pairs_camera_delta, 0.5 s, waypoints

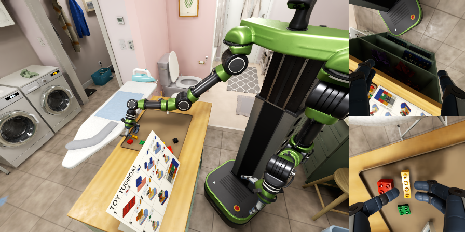R -303 139 1168, 4 79 61, 46 -56 69, 27, tips 0 -23 130, 12 21 130, -12 22 130. L 345 363 738, -19 50 84, -4 85 -52, 126, tips 0 75 145, 12 -74 147, -12 -74 147. Base. Camera 880, -6 -76 -65

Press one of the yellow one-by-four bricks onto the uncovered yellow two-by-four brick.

R: position x=+2 y=+8 z=+8 rotation rx=+0.2 ry=+0.7 rz=+0.5 grip=-19 thumb thumb_x=+0 thumb_y=+10 thumb_z=+0 index index_x=+0 index_y=-9 index_z=+1 middle middle_x=+0 middle_y=-9 middle_z=+1 | L: position x=+0 y=+0 z=+0 rotation rx=+0.1 ry=-0.1 rz=-0.1 | base forward=+0 left=+0 turn_left=+0.0
